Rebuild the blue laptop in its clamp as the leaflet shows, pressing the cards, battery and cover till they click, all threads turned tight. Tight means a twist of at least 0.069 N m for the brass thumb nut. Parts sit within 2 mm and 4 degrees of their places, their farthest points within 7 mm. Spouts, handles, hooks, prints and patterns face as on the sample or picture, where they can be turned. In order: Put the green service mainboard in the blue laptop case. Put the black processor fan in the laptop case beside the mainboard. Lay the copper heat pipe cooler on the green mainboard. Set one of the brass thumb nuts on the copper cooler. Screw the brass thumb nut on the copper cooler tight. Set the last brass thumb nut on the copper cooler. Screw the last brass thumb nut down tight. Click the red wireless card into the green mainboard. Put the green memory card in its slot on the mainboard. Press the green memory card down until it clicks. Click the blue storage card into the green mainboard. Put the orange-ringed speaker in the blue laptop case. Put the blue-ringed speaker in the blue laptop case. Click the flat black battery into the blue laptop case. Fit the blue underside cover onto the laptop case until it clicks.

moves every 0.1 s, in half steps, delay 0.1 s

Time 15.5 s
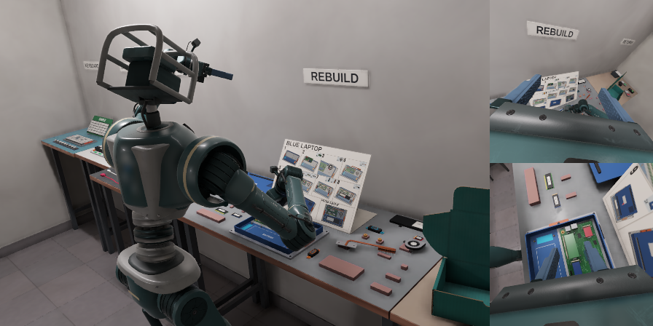C521 R502691619460579547576500565049e519660518 L479564633592538510515489402110e390597662

R625496446501544503500e515496429
R628500445502546501500e509496433
R626502444500546500500e508492439
R626500444500548500500e509490446
R626502444500548500500
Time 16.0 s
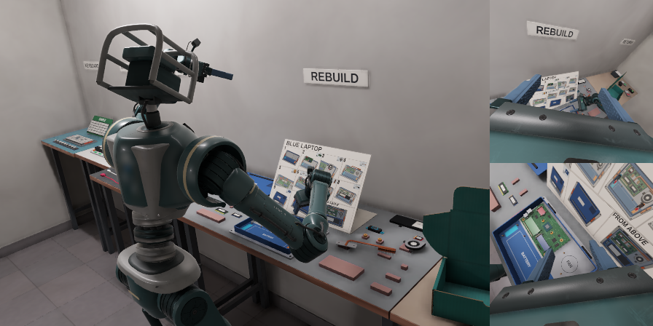C521 R537688603483578560596501527067e524658500 L479564633592538510515489402110e390597662

R629500443503550499500
R627500442503550499500
R628500441500550500500
R628500441500548500500
R628500441501548498500
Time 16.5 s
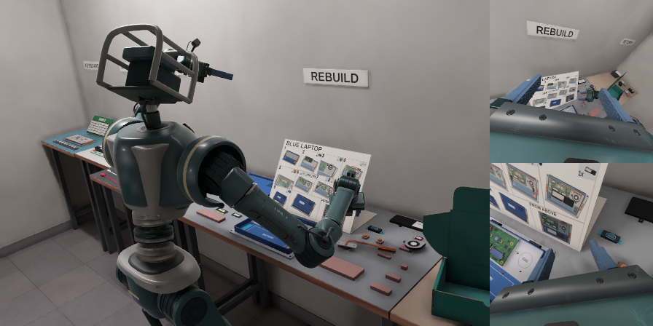C521 R571688587511578562598501481067e526654489 L479564633592538510515489402110e390597662

R626500440501548498500e507492504
R626500440501546498500
R626504440501546498500
R621516440501544498500
R610532445500540500500
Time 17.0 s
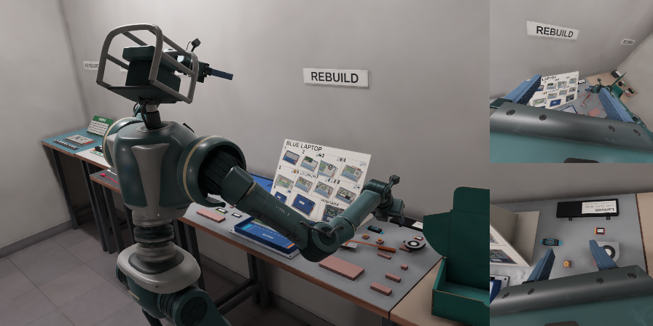C521 R604688570537577552581500442067e529651491 L479564633592538510515489402110e390597662

R571548464500528500500
R532554485501514498500
R505540498499506497500
R499514502498502499500
hold
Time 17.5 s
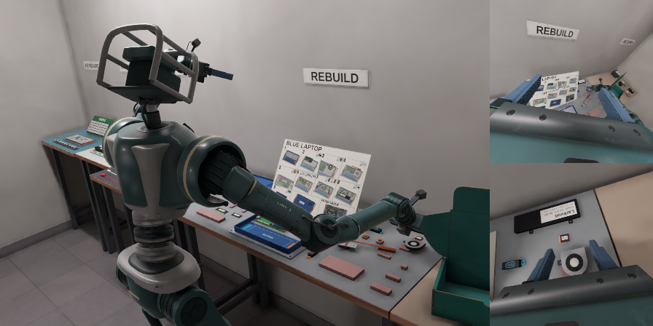C521 R620699562548576543567500426067e531650498 L479564633592538510515489402110e390597662

R499500502
hold
hold
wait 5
R501512503500498500500
R502524505
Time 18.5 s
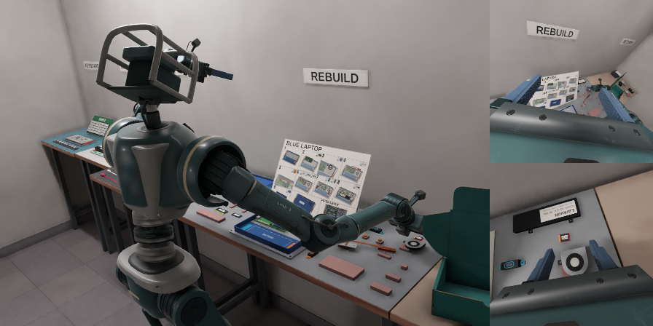C521 R620699562548577543567500426067e531650498 L479564633592538510515489402110e390597662

R501524503
R500518500
R501514498
R500510500
hold
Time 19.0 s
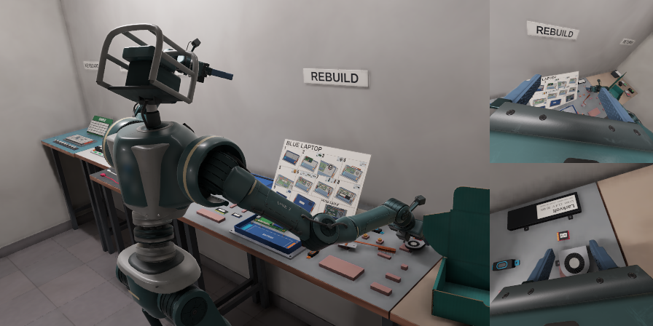C521 R620704562547577543568500426067e531650500 L479564633592538510515489402110e390597662

hold
hold
R500500500500500500482
hold
hold
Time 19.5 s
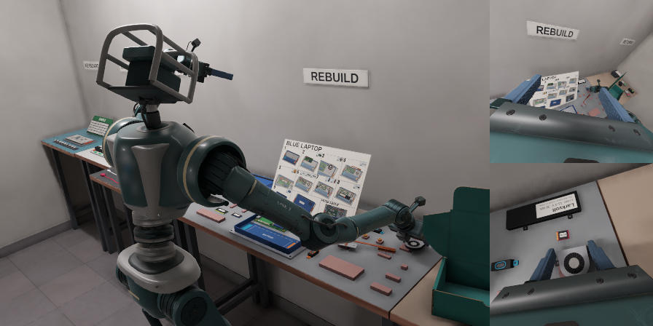C521 R620705562547577543568500426058e531650501 L479564633592538510515489402110e390597662

hold
hold
R500500500500500500493
R500500500500500500504
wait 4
R500472500
R492444503
R466426514e494506463
R432428529500498500500e486516462
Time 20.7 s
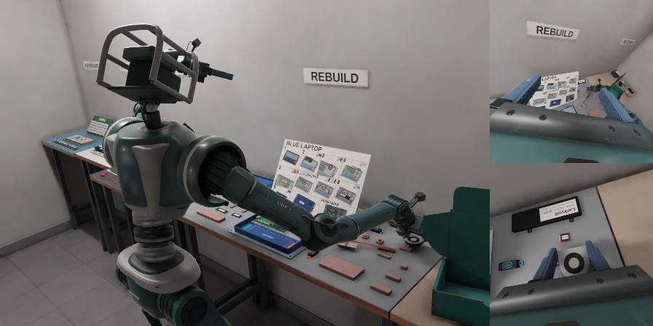C521 R620699563547577543567500426054e531649498 L479564633592538510515489402110e390597662

R404452541
R386480551
R378500553501498503500
R375502554
R375502554
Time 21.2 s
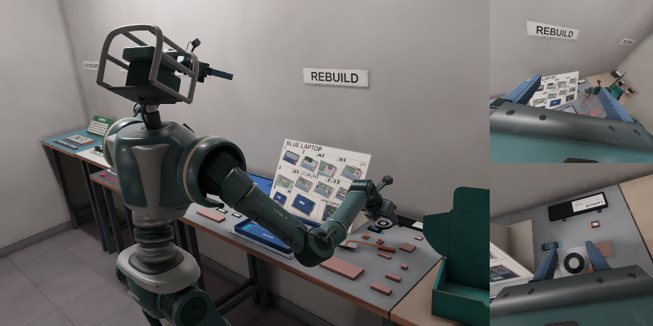C521 R595688574547577544568500427054e525656490 L479564633592538510515489402110e390597662

R377502555
R378502553500498500500
R378500553e489510517
R382500553e540468509
R386502551499498502500e574434517
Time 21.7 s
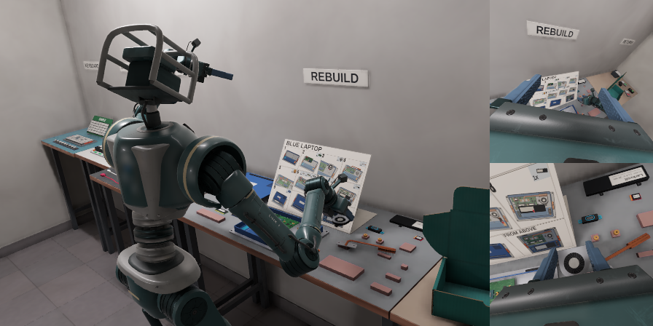C521 R563689588547577544569500427054e517663494 L479564633592538510515489402110e390597662

R397516541e580424533
R406528536e568424552
R425538530e551432559
R458550517498500504500e538442550
R484552505e527454536
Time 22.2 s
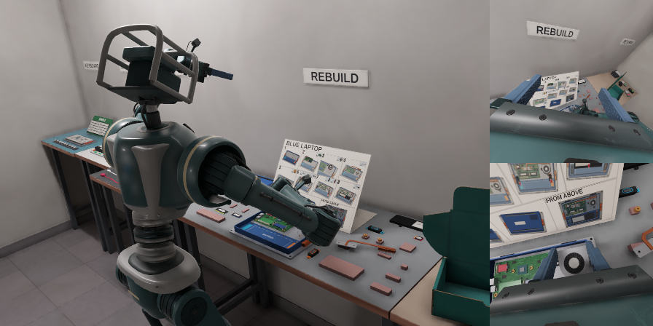C521 R537693600547576545569499428054e534646504 L479564633592538510515489402110e390597662

R498532499e514474516
hold
hold
hold
hold
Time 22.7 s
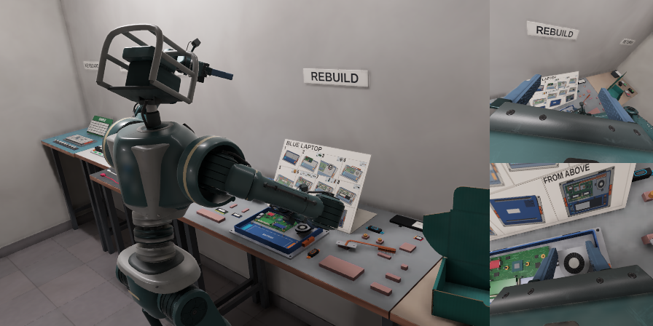C521 R535700600546577544569500428054e537640509 L479564633592538510515489402110e390597662

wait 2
R503500504500500496500e505488512
R506502505501502494500e509478522
R506502505500502496500e507482517
R504504502e503492508
R500508500e502494505
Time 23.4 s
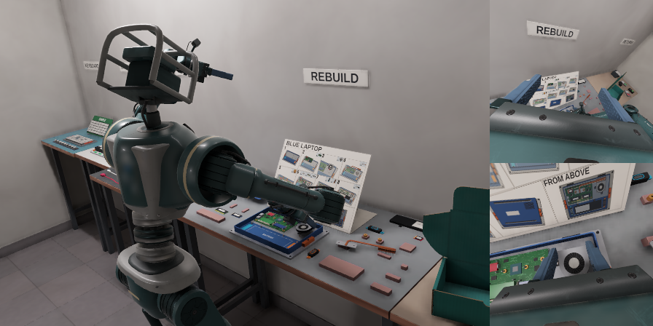C521 R536700601549575544568498427054e538637511 L479564633592538510516489402110e390597662

R500510500e503492508
R500510500e503492508
R500510500e502494505
R501508498
R501506498
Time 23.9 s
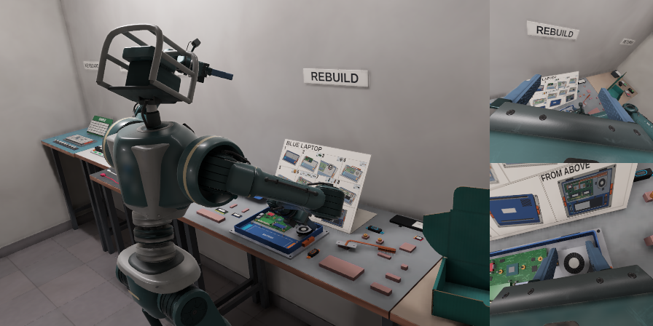C521 R536702601549575544569498427054e539636513 L479564633592538510515489402110e390597662

R501506498
hold
R501504498497500501500
hold
hold
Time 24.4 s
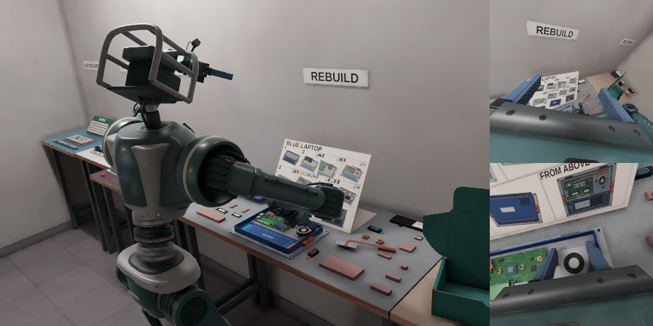C521 R536703601548576544569499427054e539636513 L479564633592538510515489402110e390597662

R500500500500500500500
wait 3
R500500500500500500510
R500500500500500500504
hold
R500496500
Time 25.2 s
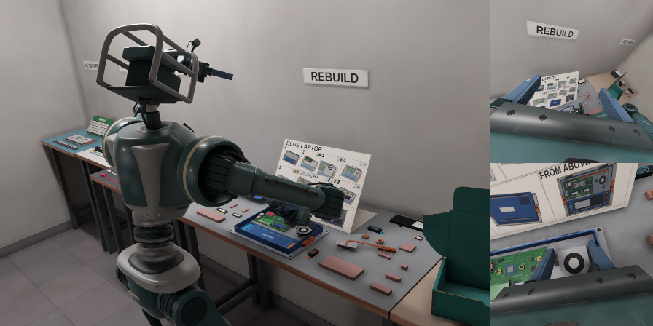C521 R536703601548576544569499427061e539636513 L479564633592538510515489402110e390597662

R500490500
R500476500
R500462500
R500470500
R498488499
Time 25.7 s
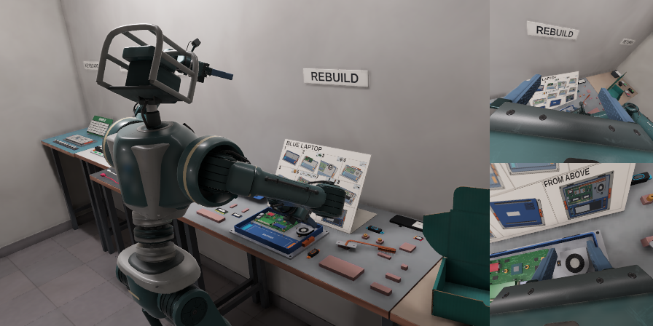C521 R536698601548576544568499427058e540634512 L479564633592538510515489402110e390597662

hold
hold
R509480491501498498523
R520464478501496498500
R545466451501492498500
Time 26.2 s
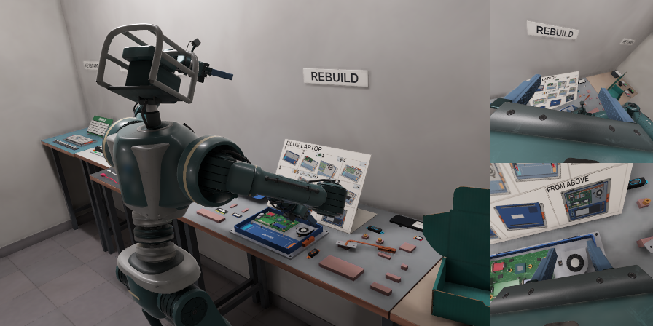C521 R536695601548576544569498428062e541632511 L479564633592538510515489402110e390597662

R567482424501486498500e518454395
R579494412504482497500e509452377
R577500411504480497500e497454380
R577506411503482499500e487460391
R573514416503484499500e483464409
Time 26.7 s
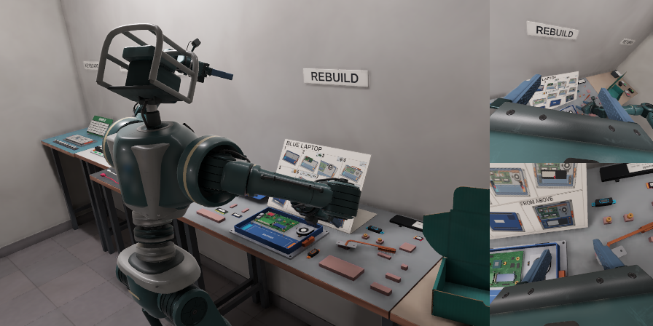C521 R553690582544574552578498437081e543621485 L479564633592538510515489402110e390597662

R553532439503488499500
R528542467
R510530489500498500500
R503510499
hold
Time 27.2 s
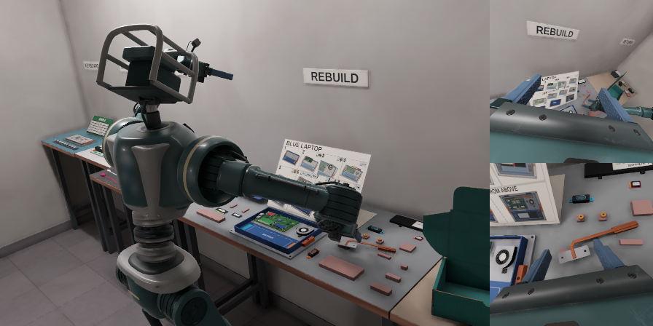C521 R564697568539573556583498444081e540618473 L479564633592538510515489402110e390597662

hold
hold
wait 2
R496510498504488504500
R496520496506478510500
R498522495505484507500
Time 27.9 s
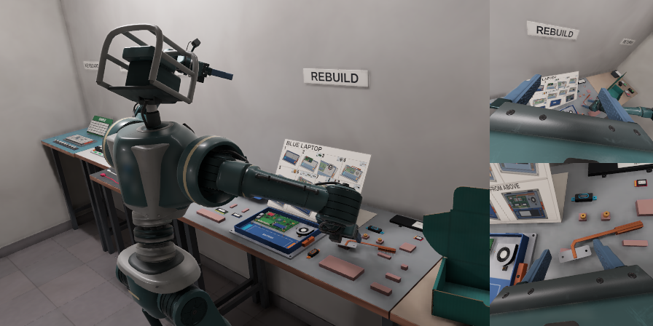C521 R564699568534572560586501449081e540618473 L479564633592538510515489402110e390597662

R500518500e495516497
R498514499
R501508498
hold
hold
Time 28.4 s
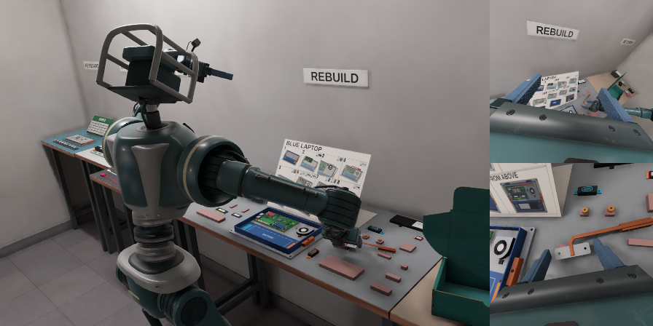C521 R564702567530572563588504453081e539620472 L479564633592538510515489402110e390597662

R499500502
hold
hold
hold
R500500500500500500477
hold
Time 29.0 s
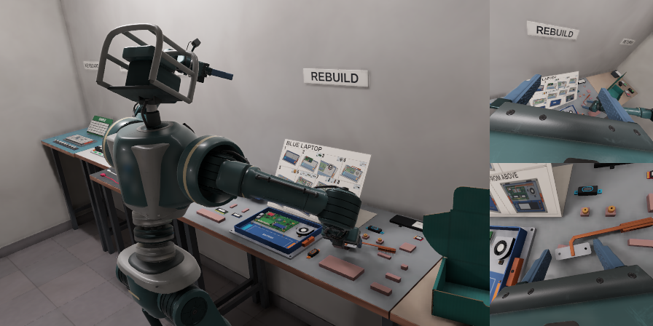C521 R564702568530572563588504453079e539620472 L479564633592538510515489402110e390597662

hold
hold
hold
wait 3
R501478498
R497452501500502500500
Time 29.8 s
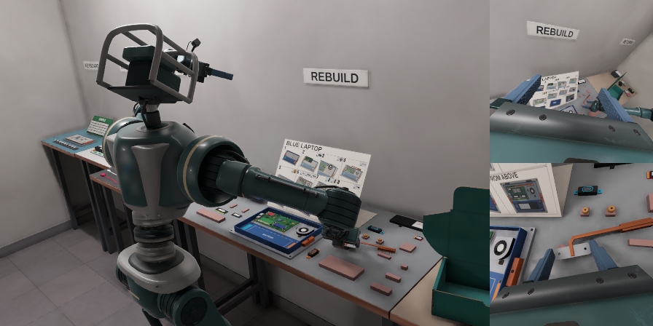C521 R564702568530572562588504453067e539620472 L479564633592538510515489402110e390597662

R488426514498506499500
R471420531498508499500
R449442553499510497500
R432474569499512497500
R425496579499512497500e518542585
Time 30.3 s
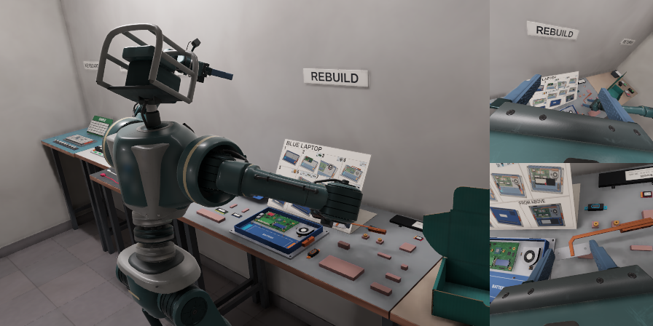C521 R556686576535573559585503447067e541616472 L479564633592538510515489402110e390597662

R424500581499512497500e514542598
R424502581499512497500e506544606
R422504580499512497500e496546612
R423504578499512497500e488544615
R423502578498512499500e478540616
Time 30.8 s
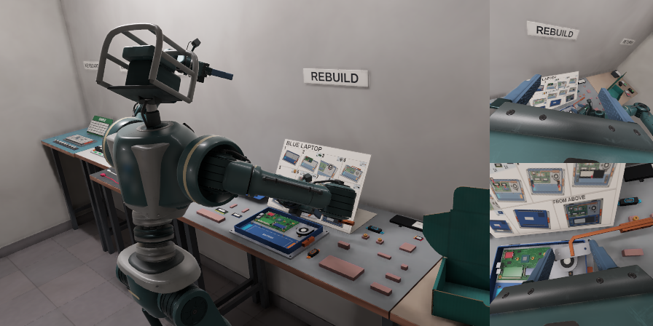C521 R536687597543572554578501437067e543628498 L479564633592538510516489402110e390597662

R423502578498512499500e466538617
R423504578498512499500e455534614
R425514575499512497500e450520614
R430526570499510497500e451496612
R455538547e465486581
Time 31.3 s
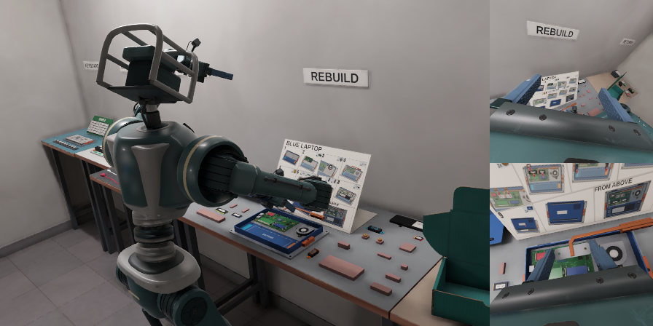C521 R516689618549572548570499429067e534637529 L479564633592538510516489402110e390597662

R480542522500502500500e479490543
R496530504e492498516
R500512500e497500505
hold
hold
hold
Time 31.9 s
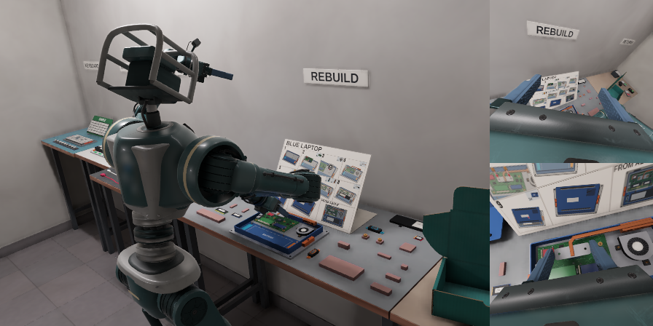C521 R512696623550572547569499428067e528635540 L479564633592538510515489402110e390597662

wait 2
R499510502498502499500e496498507
R499520502497502501500e494496513
R499522502e495494511
R500518500498500499500e497492510
R501514498e497492510
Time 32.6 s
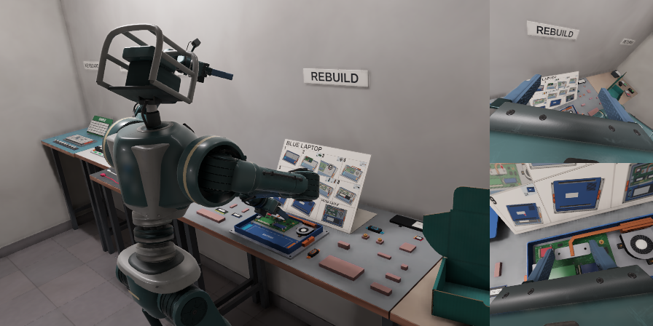C521 R511699623550573546568499427067e528634542 L479564633592538510515489402110e390597662

R500508500e500488509
R500506500e500488509
R501508498e502488505
hold
R501504498497500501500
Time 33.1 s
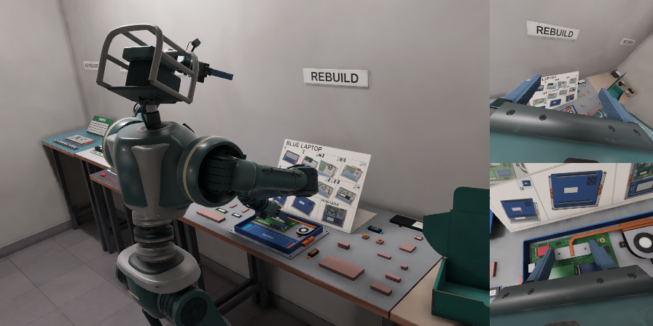C521 R511702623551573546568498427067e527632544 L479564633592538510515489402110e390597662

hold
hold
R500500500500500500500
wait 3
R500500500500500500510
R500500500500500500503
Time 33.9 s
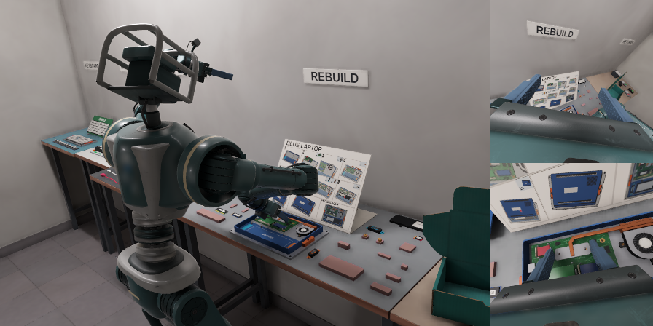C521 R512702623551573546569498427067e527631544 L479564633592538510515489402110e390597662

hold
R500496500
R500490500
R500476500
R498464499
